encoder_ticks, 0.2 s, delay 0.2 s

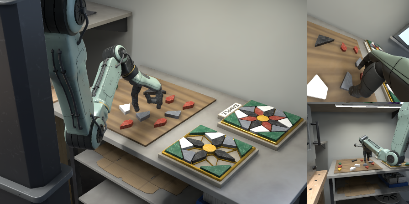R joints -16 9 108 -33 -96 53, 584 35 64, 0 -1 -100, 68 -73 1, 44, tips 19 13 149, 19 99 150, 8 52 90, -13 48 80. Torso joints 735. Base. Camera -633 -633 821, 78 41 -47, 47 -88 1
1870,2147,3277,1671,952,2650,44,19,13,149,19,99,150,8,52,90,-13,48,80,735,0,0,2048

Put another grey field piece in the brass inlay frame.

1841,2157,3242,1664,947,2701,44,19,12,149,19,100,150,8,53,89,-13,48,79,735,0,0,2048
